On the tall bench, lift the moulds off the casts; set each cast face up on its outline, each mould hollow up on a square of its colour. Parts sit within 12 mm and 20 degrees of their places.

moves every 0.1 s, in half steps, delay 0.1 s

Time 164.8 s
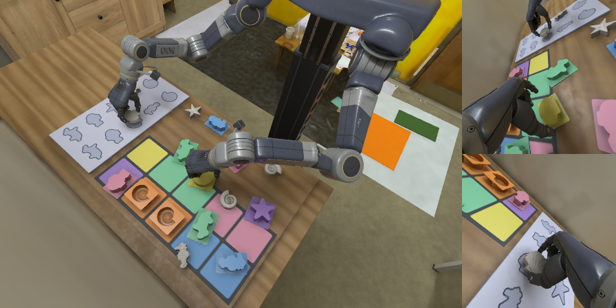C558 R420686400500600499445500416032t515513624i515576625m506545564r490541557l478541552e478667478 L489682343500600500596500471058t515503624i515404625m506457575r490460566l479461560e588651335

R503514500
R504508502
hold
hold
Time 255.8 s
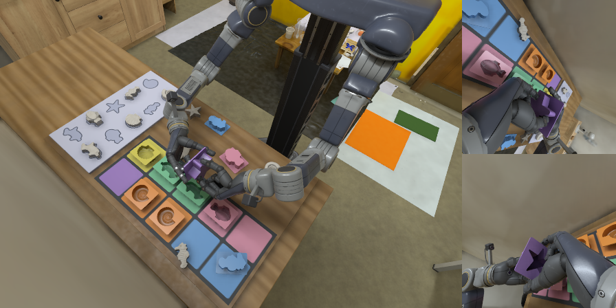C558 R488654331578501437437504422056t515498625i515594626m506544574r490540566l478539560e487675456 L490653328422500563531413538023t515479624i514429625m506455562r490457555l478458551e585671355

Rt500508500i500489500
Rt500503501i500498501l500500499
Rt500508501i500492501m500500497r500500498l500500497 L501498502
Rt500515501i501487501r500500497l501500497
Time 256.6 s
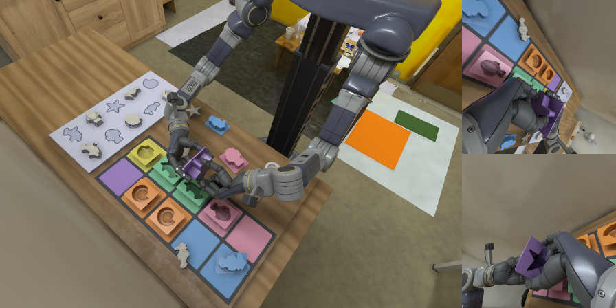C558 R488655331578501437437504422049t515502624i516589625m506544569r491540561l479540555e487675456 L490653328422500563531413538023t514479624i515429625m506455562r490457555l478458551e585671355

R498498504m500500497r500500497l500500498 Lt500501500i500499500
R499498506 L498498504t500502500i500498500
R499498506m500500497r500501497l500501498e493496503 L498498504t500503500i500497500
R498498504 L498498504t500504500i500496500
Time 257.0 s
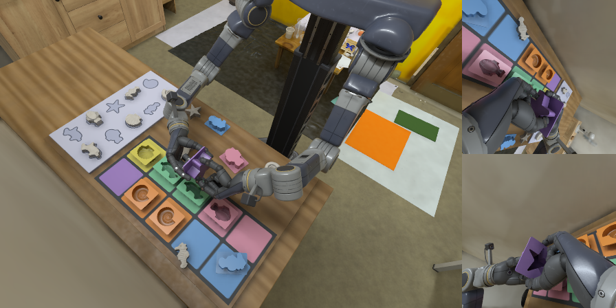C558 R487655332578501437437504422049t515502624i516589625m506544566r491540559l479540553e486675457 L490653328422500563531413538027t514482624i514426626m506455562r490457555l478458551e586671355

R497498505 L498498504t501507500i500493500m500501505r500502504l500502504
R495498507t501515501m500501498r499501499l500501498 L504500499t501504500m500502507r500501503l500501503
R495498507 L513500494i501496500m500502507r500502506l501502506
R492498509 L524498485m500500506l501500503
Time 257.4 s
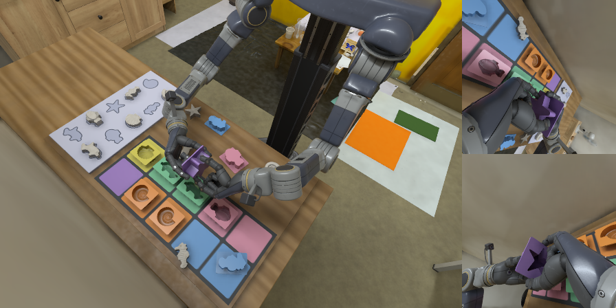C558 R486654333578501437437504422050t515502624i516589625m506545563r490541557l478542551e486675458 L490653328422500563531413538034t515487624i515419626m506457569r490458559l478460555e586671355

R487500513501500502500i500487500r500501499 L531498478m500500505l500500503
R480500514506500508500 L539500471r500500502l500500502
R473502514513500516500 L545500466r500500502
R464504513518500522500 L549498463r500500502
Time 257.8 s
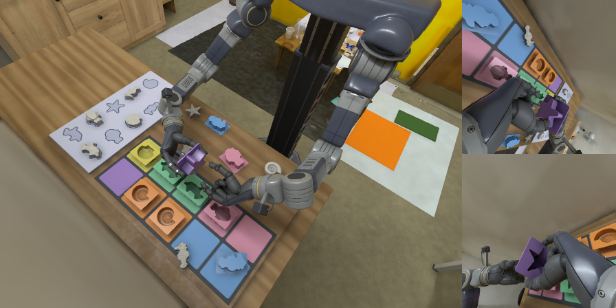C558 R481655335577508437437504423050t515502624i515589625m506545563r490542556l478542551e483673459 L498653321422500563531413538035t515487624i515419626m506457574r490459563l478460558e589671353

R456506510520500528500 L549498463r500500502l501500501
R451510509521498529500 L539500471r500500502
R448512509523498528500e448448499 L525500483
R447514507524500530500t502515501r500501500 L512498493
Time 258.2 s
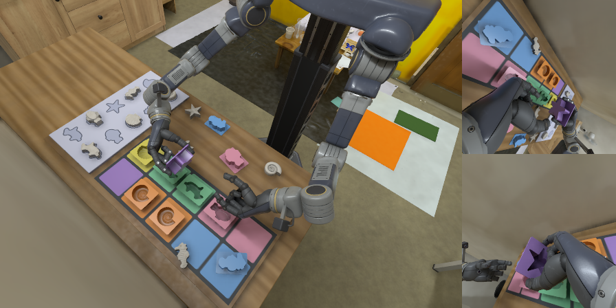C558 R471659337574534441437503423050t515502624i515589625m506545563r490542556l478542551e473664460 L506653315422500563531413538035t515487624i515419626m506457574r490459566l479460559e591670351

R447514507522500531500
R448514506522500531500
R448514506524500530500
R448514506523500528500
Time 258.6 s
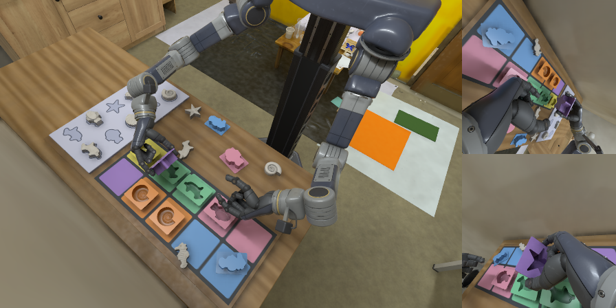C558 R458663339563559450436502423050t516502625i515589625m506545563r490543556l478542551e465653458 L506653314422500563531413538035t515487624i515419626m506457574r490459566l479460559e591670351

R448514506521498529500
R450514505522498531500e474450480
R450514505524500530500e475448479
R450514505523500528500e482454478
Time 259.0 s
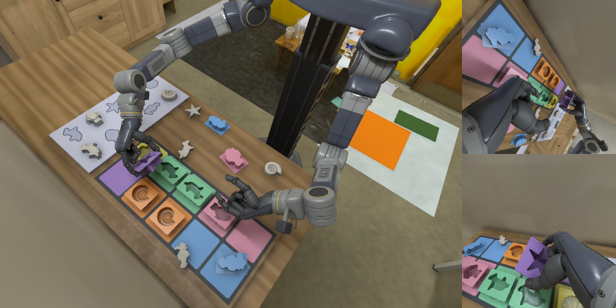C558 R446668340548579462437502423050t516502625i515589625m506545563r490543556l478542551e459643455 L506653314422500563531413538035t515487624i515419626m506457574r490459566l479460559e591670351

R450514505521500529500
R451516506522500531500
R451516506522500531500
R450516505524500530500
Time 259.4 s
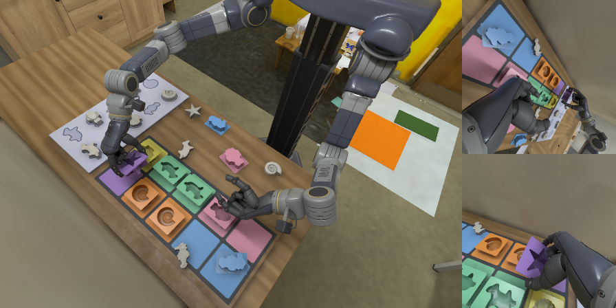C558 R433672342529593477437501423050t516502625i515589625m506545563r490543556l478542551e457635449 L506653314422500563531413538035t515487624i515419626m506457574r490459566l479460559e591670351

R451518503523498528500
R458524503521498529500
R464530503521500529500
R474536503519500526500t500515500e505486471
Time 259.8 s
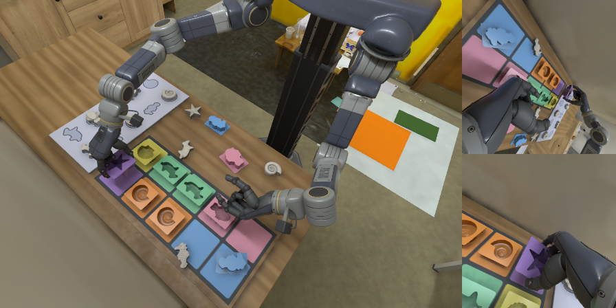C558 R423678343509599493437500422050t516502625i515589625m506545563r490543556l478542551e457630443 L506653314422500563531413538035t515487624i515419626m506457574r490459566l479460559e591670351

R481540502514500520500
R491542502509500511500
R501542502
R501534502
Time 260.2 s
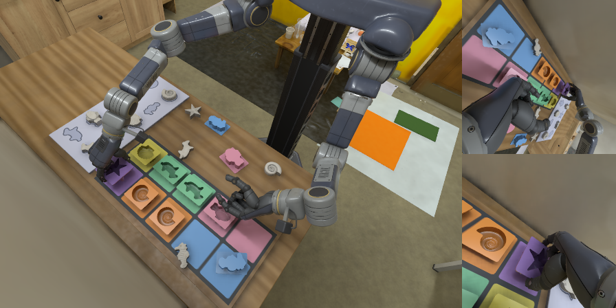C558 R420687343500600501437500422050t515502624i515589625m506545563r490543556l478542551e458631439 L506653314422500563531413538035t515487624i515419626m506457574r490459566l479460559e591670351

R503524503
R504514502498500501500
R503508500
R501504502
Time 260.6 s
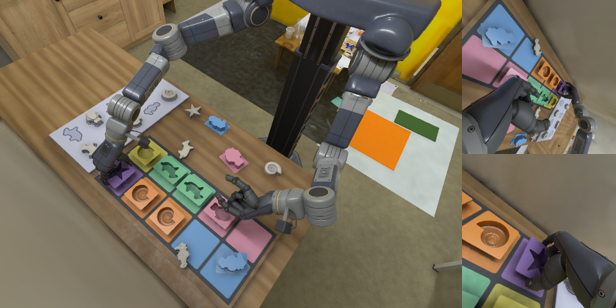C558 R420691343499600500437500422050t515502624i515589625m506545563r490543556l478542551e459634439 L506653314422500563531413538035t515487624i515419626m506457574r490459566l479460559e591670351

hold
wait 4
R504496502
hold
hold
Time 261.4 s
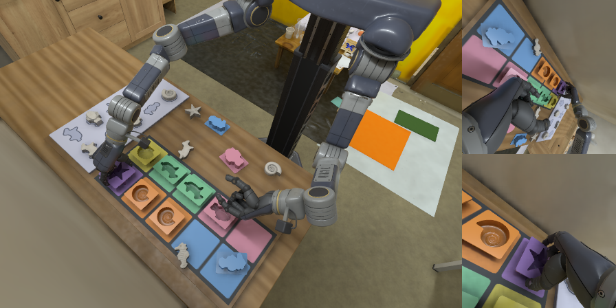C558 R420692343499600500437500422050t515502624i515589625m506545563r490543556l478542551e459634439 L506653314422500563531413538035t515487624i515419626m506457574r490459566l479460559e591670351

Rt499514501
hold
R501498502t500511501i501490501
R501500502t501504500i500497500
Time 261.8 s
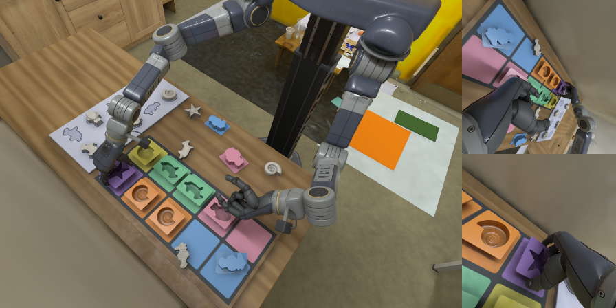C558 R420692343499600500437500422050t514501624i515589625m506545563r490543556l478542551e459634439 L506653314422500563531413538035t515487624i515419626m506457574r490459566l479460559e591670351

Rt501500500i500501500
R503500503t501499500i500502500
R503500503t501497500i500503500
Rt500497500i500503500
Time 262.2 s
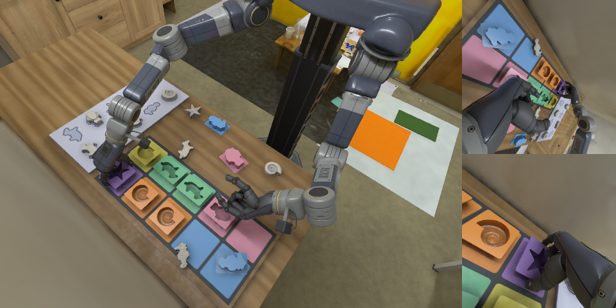C558 R420692343499600500437500422055t515499624i515592625m506545563r490543556l478542551e459634439 L506653314422500563531413538035t515487624i515419626m506457574r490459566l479460559e591670351

Rt500489499i500510500m500499505r500498503l500499504
Rt500491499i500511499m500498507r500497504l500499503
Rt500495500i500507499m500498508r500498506l501498505
Rm500500506l500500503
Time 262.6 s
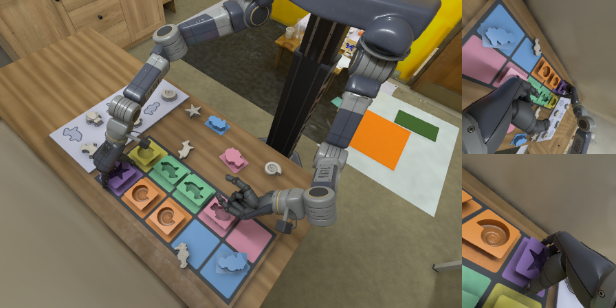C558 R420692343499600500437500422069t515489623i515602625m506543570r490540560l478540554e459634439 L506653314422500563531413538035t515487624i515419626m506457574r490459566l479460559e591670351

R501496502m500501504l500500503 L504498499
R501490502i500501500r500500502l500500503 L515498490
R503480500r500500502l500500502 L529498479
R504466502m500500501r500500502 L546498465
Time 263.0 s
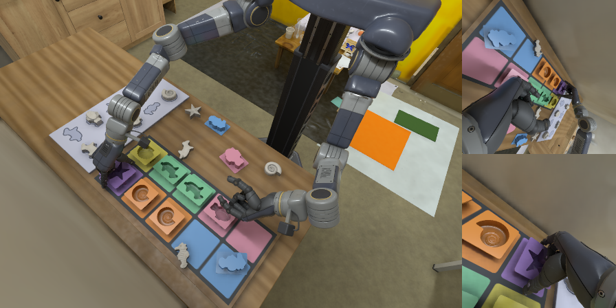C558 R419690343499600500437500422069t515490624i515603624m506544573r490540564l478540558e459633439 L509653312422500563531413538035t515487624i515419626m506457574r490459566l479460559e592669350

R506454501r500500502l500499501 L558498458
R513452494501494502500e495474494 L552500463
R526458484501488504500t500507501i500493501l501499501e497474490 L537500473
R543470473502482506500t500514501i500486501 L518498488
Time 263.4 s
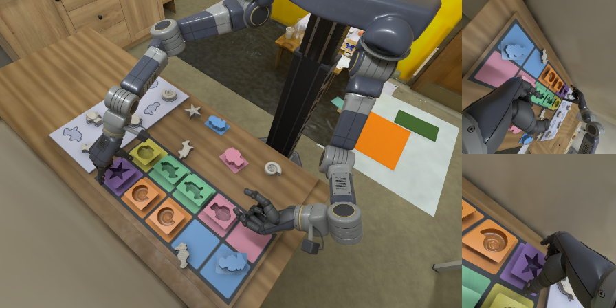C558 R422681341498600501441499419066t515492624i515601625m506543574r490540566l478539559e457628439 L520653304422500563531413538035t515487624i515419626m506457574r490459566l479460559e596667346

R559484465503480507500t500513500i500486500 L506498498
R572492455503478507500t500510500i500489500
R578498450503478507500t500510500i500495500
R584502448502478509500t500506500i500494500e518492455
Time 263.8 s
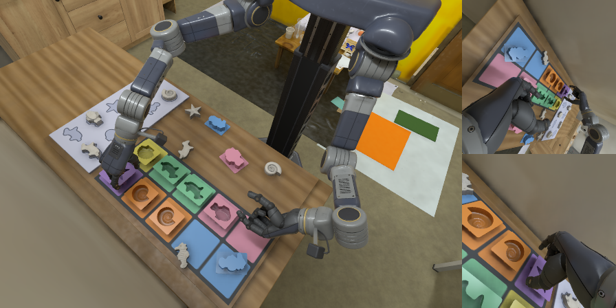C558 R436679332492600502455499411042t515507625i515586625m506544574r490540566l479539560e460628433 L520653303422500563531413538035t515487624i515419626m506457574r490459566l479460559e596667346

R584504448503478510500t500504500i500496500
R582502449503478510500t500502500i500497500
R581502450503478507500t500508500i500492500m500500498r500500498l500500498
R581504450503478507500t499500500i500498500m501500500r499500500l500501500
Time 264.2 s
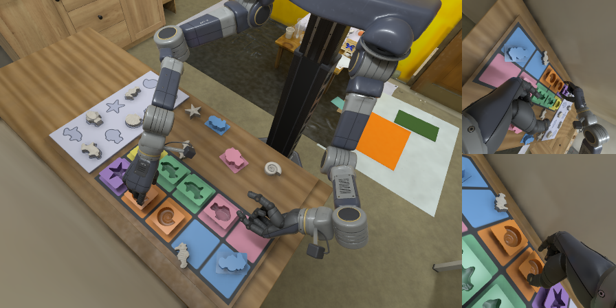C558 R454680320484599503470498405034t515513625i515580625m506544574r490540565l479539559e465627422 L520653303422500563531413538035t515487624i515419626m506457574r490459566l479460559e596667346

R581504450503478507500t500499500i500502500m500500501r500500501l500500501e538496446
R573502454502478509500m500500501l500500501e537492450
R564500461502478509500e534494457
R547500472502480506500
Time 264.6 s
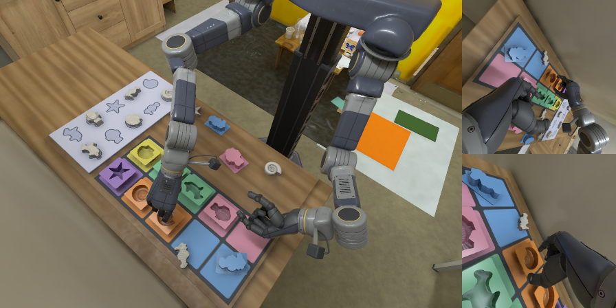C558 R470681309478597503487500401036t515512625i515582625m506544574r490540566l479539560e472625412 L520653303422500563531413538035t515487624i515419626m506457574r490459566l479460559e596667346

R532498482501486504500
R517500492500492503500
hold
hold
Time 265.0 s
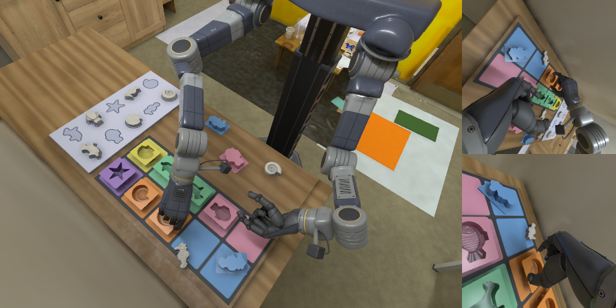C558 R474681306475597502494500400036t515512625i515582625m506544574r490540566l479539560e475625409 L520653303422500563531413538035t515487624i515419626m506457574r490459566l479460559e596667346

hold
R501498504
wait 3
B500503500
B500512500
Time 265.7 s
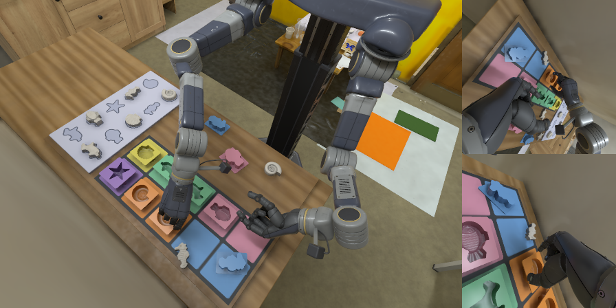C558 R474681306475597502494500400036t515512625i515582625m506544574r490540566l479539560e475625409 L520653303422500563531413538035t515487624i515419626m506457574r490459566l479460559e596667346

B499525500
L506500498 B499538500
B498548500
B498554500
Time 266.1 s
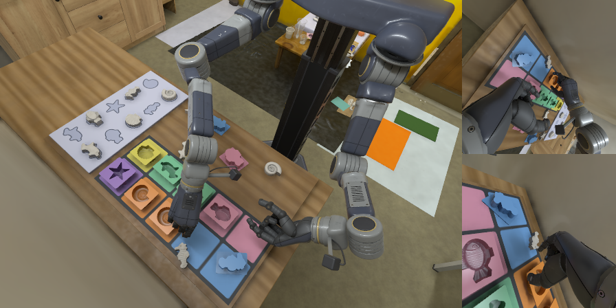C558 R486681297476597501494500400036t515512625i515582625m506544574r490540566l479539560e487625400 L532653294422500563531413539035t515487624i515419626m506457574r490459566l479460559e608667337

B498557501
B499556501
B499552500
B499546500
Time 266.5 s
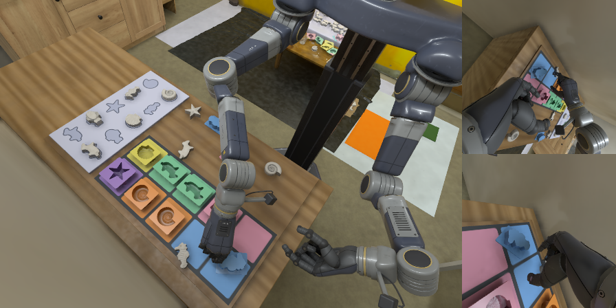C558 R506681282475597502494500400036t515512625i515582625m506544574r490540566l479539560e506625385 L552653279422499563532413538035t515487624i515419626m506457574r490459566l479460559e627667322

B499537500
B499525500
B499512500
hold
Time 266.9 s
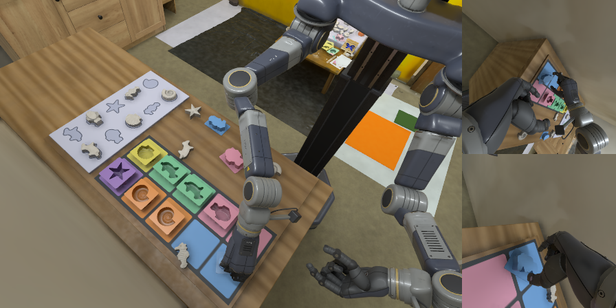C558 R516681275475597502494500400036t515512625i515582625m506544574r490540566l479539560e516625378 L562653271422499563532413538035t515487624i515419626m506457574r490459566l479460559e637667315

hold
hold
hold
hold
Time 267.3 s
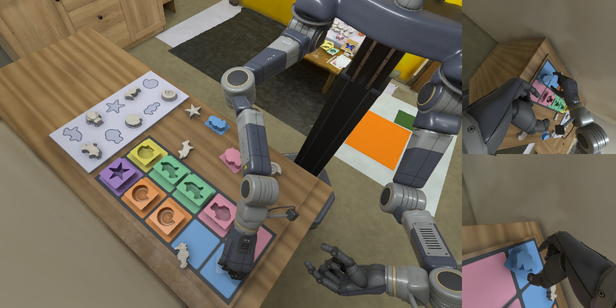C558 R514681276476597502494500400036t515512625i515582625m506544574r490540566l479539560e516626378 L561653273422500563531413538035t515487624i515419626m506457574r490459566l479460559e637667315

hold
hold
hold
R495510507
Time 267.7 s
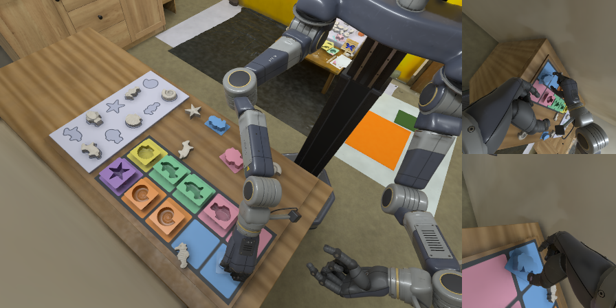C558 R515681275475597502494500400036t515512625i515582625m506544574r490540566l479539560e516625378 L561653272422500563531413538035t515487624i515419626m506457574r490459566l479460559e637667315

R493524508
R495536507
R498538504
R500532503
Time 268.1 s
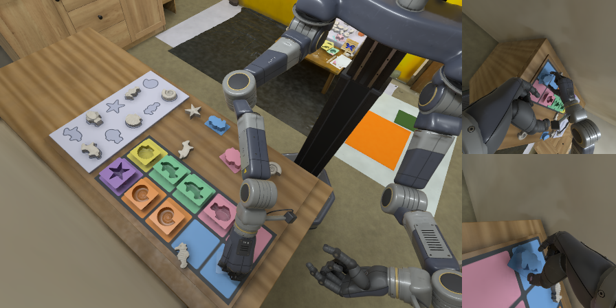C558 R514688276475597502494500400036t515512625i515582625m506544574r490540566l479539560e516629379 L561653272422500563531413538035t515487624i515419626m506457574r490459566l479460559e637667315

R501522504t500505500i500496500
R503512503t500513500i500488500
Ri500488500
R500500503t500510500i500489500
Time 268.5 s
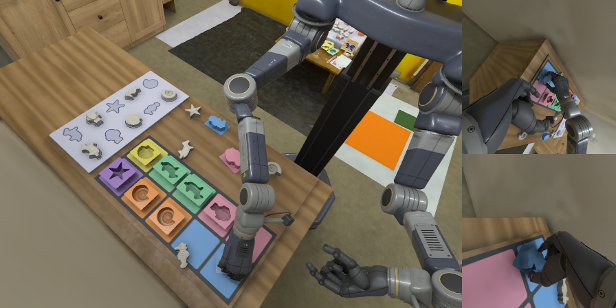C558 R514691276475597502494500400024t515520625i515574626m506543574r490540566l479539560e517631379 L561653272422500563531413538035t515487624i515419626m506457574r490459566l479460559e637667315

Rt500502499i501496499r500500499
Rt500508498i501491498m500500497r500500497l500500498
Rt501513496i502487496l501500497
Rt501514497i501488497m500500497r500500497
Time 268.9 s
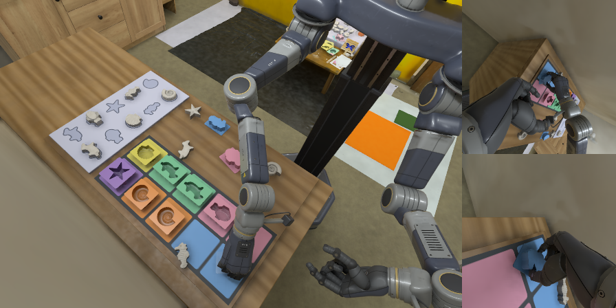C558 R514691276475597502494500400021t515521624i515572625m506544572r490540564l479539558e517631379 L561653272422500563531413538035t515487624i515419626m506457574r490459566l479460559e637667315

Rt501515497i501486497m500500497r500500497l501501497
R503496503m500500497r500500497
R503490503m500500497r500500497l500500498
R500480503m500500497r500500497l500500498
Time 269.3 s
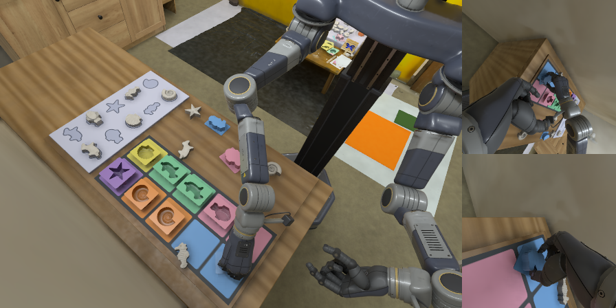C558 R514691276475597502494500400021t515522624i515572625m506544568r490540560l479540555e517631379 L561653272422500563531413538035t515487624i515419626m506457574r490459566l479460559e637667315

R500464503
R501450504499500498500m500500497r500501497l500501498e491474502
R501444514492496496500
R499446527485492491500
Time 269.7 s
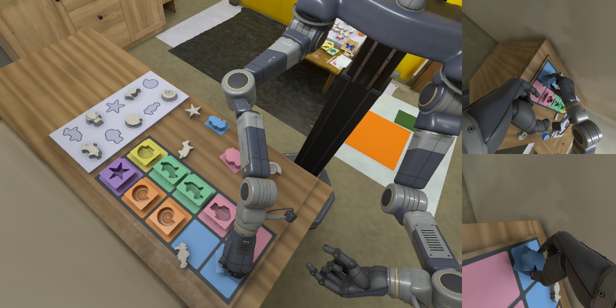C558 R514682277476597499495498400021t515522624i515572625m506544565r491541557l479541552e513627381 L561653272422500563531413538035t515487624i515419626m506457574r490459566l479460559e637667315

R498454542479486486500m500501498r499501499l500501499
R498462555473484483500 Lt501505500i500496500
R499466565469482481500 L491500515506504498500t501511500i500490500
R499470572469482481500i502486497r500502499l500500499e464544609 L481502528515510496500t500510500
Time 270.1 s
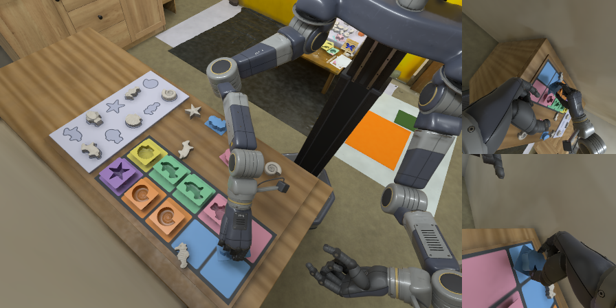C558 R514673287489597478505479402021t515522624i515572625m506545563r490542556l478542552e502632400 L561653273423499564531412537042t515492624i515414626m506457574r490459566l479460559e636667315

R501474574471482480500e477544608 L468504544521514494500
R502476576472482481500e492550604 L459508554523518494500
R501474574472482481500e507556597 L449508567526520494500
R499474572471482480500e522566590 L443510576528518493500
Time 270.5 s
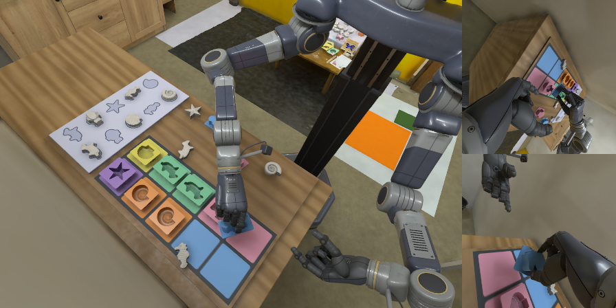C558 R515667302506590457513457411021t515522624i515572625m506545563r490543556l478542551e500643424 L552655285431490572531406516051t515498624i515409626m506457574r490459566l479460559e631666315

R501476571471482480500e537574578 L442510581527518491500
R501476571469482481500e550580565 L443510579525518493500
R501476571471482483500 L442510578526518494500
R503478570472482481500 L442512578528520493500
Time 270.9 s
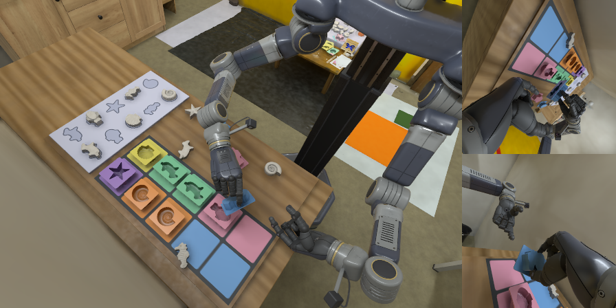C558 R515661317524576440516436425021t515522624i515572625m506545563r490543556l478542551e510659439 L539657302441478578526404493051t515498624i515409626m506457574r490459566l479460559e623666319

R503478570471480480500 L443510579526520494500
R503478570469480481500 L443510579526518494500
R502480563469482481500 L448510573527518491500
R503484554472482481500e538526503 L457508561525518493500
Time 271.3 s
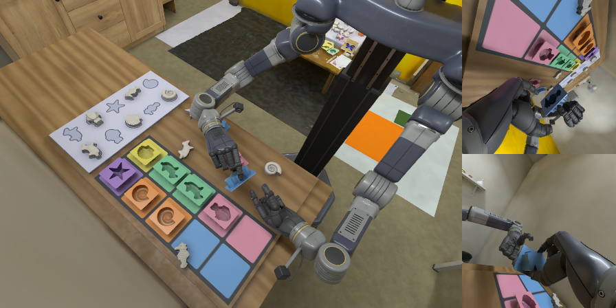C558 R515655331541557429515419444021t515522624i515571625m506545563r490543556l478542551e523671444 L527659319451465580518406470051t515498624i515409626m506457574r490459566l479460559e614664323

R503490542476484483500e523516497 L468506546522514495500
R501494527480486488500 L480504532517510496500
R503498513 L493502516509506498500
hold
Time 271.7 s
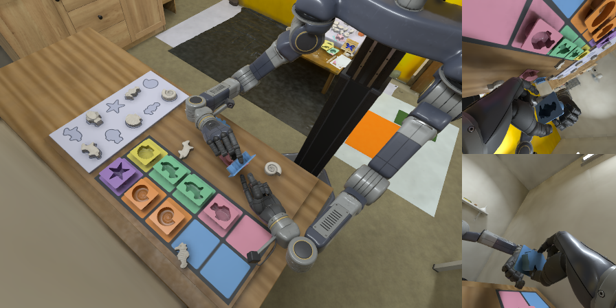C558 R515653337552542426512410457021t515522624i515571625m506545563r490543556l478542551e527674444 L521659326457456579512411457051t515498624i515409626m506457574r490459566l479460559e608660324

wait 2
L503500500
R504500499
R504502499
R504500499
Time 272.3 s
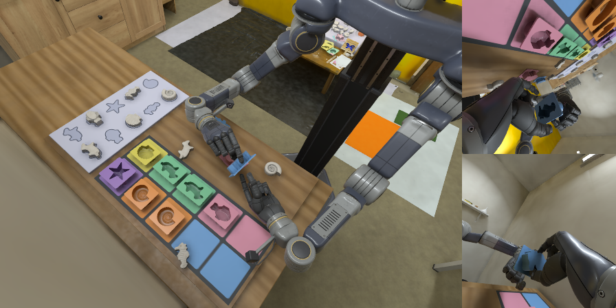C558 R516653337553542426512411457021t515522624i515571625m506545563r490543556l478542551e527674444 L521660326457456579512410457051t515498624i515409626m506457574r490459566l479460559e608660324

hold
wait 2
L503498500497498503500
L500496500492498506500
L494494505491496508500
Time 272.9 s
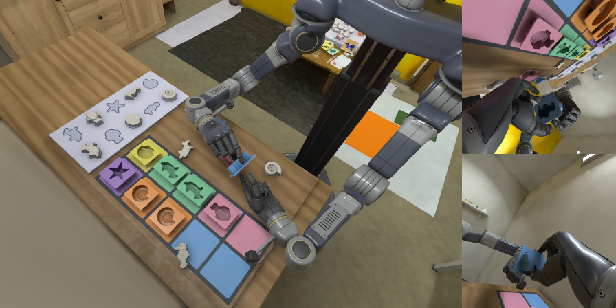C558 R516653337553542426512411457021t515522624i515571625m506545563r490543556l478542551e527674444 L521660326457457579514410459051t515498624i515409626m506457574r490459566l479460559e609661324

L488490510491496508500
L483488517
L479486519
L483488517
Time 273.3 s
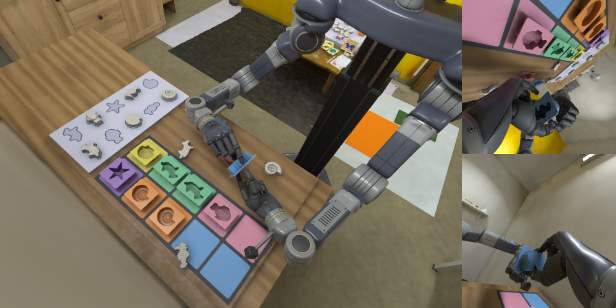C558 R516653337553542426512411457021t515522624i515571625m506545563r490543556l478542551e527674444 L518658329457460581518409464051t515498624i515409626m506457574r490459566l479460559e607660325

L489492512t500495500i500503500
L497494505t500487500i500511500
L501496504i500511500
Lt500488500i500511500
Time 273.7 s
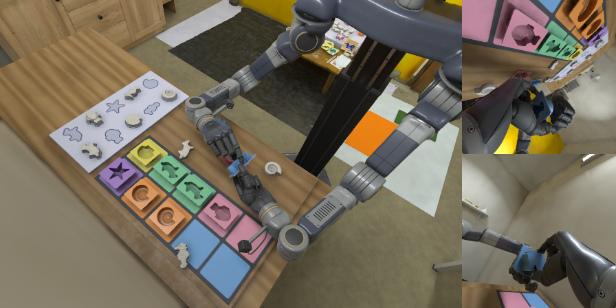C558 R516653337553542426512411457021t515522624i515571625m506545563r490543556l478542551e527674444 L515656331457460581518409464039t515490624i515416626m506457574r490459566l479460559e606660326

Lt500490500i500511500
Lt500501500i500502500
Lt501496499i501506499m500500499r500500499l500500499
Lt501489498i501511498m500500497r500500497l500500497
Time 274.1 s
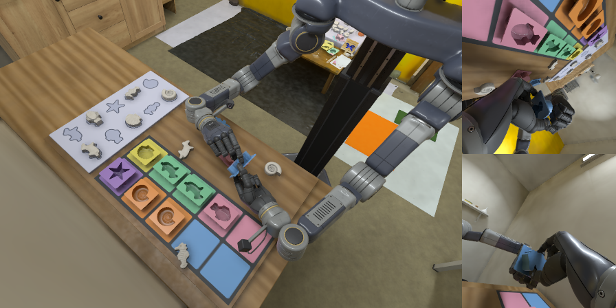C558 R516653337553542426512411457021t515522624i515571625m506545563r490543556l478542551e527674444 L515656331457460581518409464032t515486625i515422626m506457574r490459566l479460559e606660326

Lt501486498i501512498
Lt501484498i501514498m500500497r500500497
Li501514498m500500497r500500497l501499498
R503498500t500507499i501493499 L504500499m500500497l501499498
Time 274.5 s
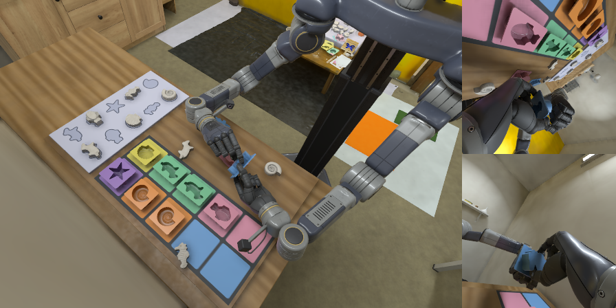C558 R516653337553542426512411457021t515522624i515571625m506545563r490543556l478542551e527674443 L515656331457459581518409464027t515483624i515425625m506457570r490459562l479460556e606660326

R504498499t499500500i500500501 L506500498m500500497r500500497l500499498
R504500499t500499500i500501500 L507500497
R506500501t500497500i500502500 L507500497m500500497r500499497l500500498
R507500499t501496500i500503499 L507500497
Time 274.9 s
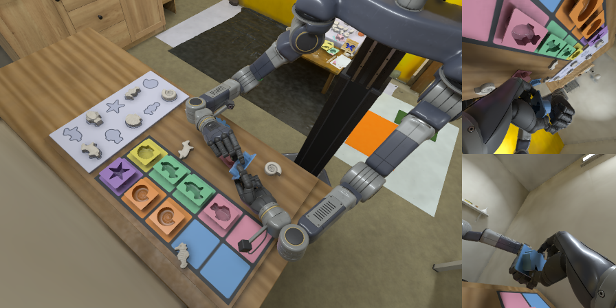C558 R516653336553542426512411457024t514520624i515574626m506545563r490543556l478542551e528674443 L515657331457460581518409464024t516480624i515426625m507456567r490459559l479459554e606660326

R506500498t501492500i500507500m500499503r500499502l500499501 L506500498m500500497r500499498l500499498
R504500502t500494500i500507500m500500506r500496504l501498505 L506500498
R501496507i500504500m500500506r500499505l500499504 L507500497t499490499i501512498m500499498r499499499
R494490515m500500506r500499503l501498504 L512502496
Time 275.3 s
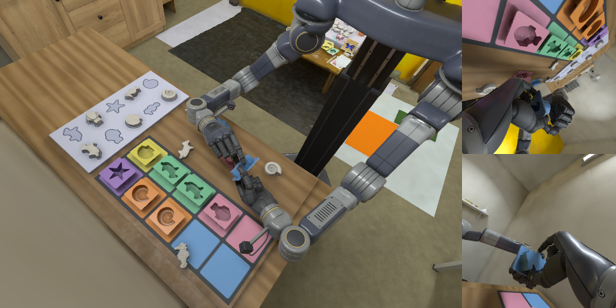C558 R517654336553542426512411457034t515513624i515581625m506544567r490541559l478540554e528675443 L516657330457460581518409464023t516479624i515426625m507456564r490458557l478458552e607660326

R486484524m500499505r500501504l501499504 L515504493
R482484532502504499500m500499504l501500504 L516506487495498504500
R480486539507510497500r500501503e505496529 L516506485488494507500
R478494543515518496500t500502500i500499500r500499503l500500502e514498540 L513504484478492510500t502489498r500499499l500500499
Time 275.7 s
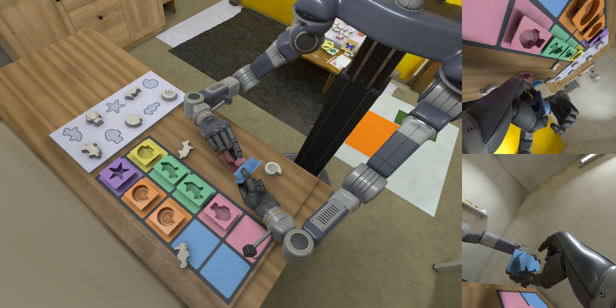C558 R513651342551543426510411456035t515512624i515581625m506543573r490541563l479539558e529674448 L519658327456461581520408466024t514480624i515427625m507455563r490458557l478458552e609662325

R481502546520524496500t501506500i501494500r500499501l501500500 L509502482472490513500
R482510548523528494500t500503500i500497500r500499501l500500501 L506502482467488514500
R482514548523528494500t500503500i500496500l500500499 L503502482466488515500
R482518548523528494500t500509499i500492499m500500498r500500499l500500498 L501502482464490516500
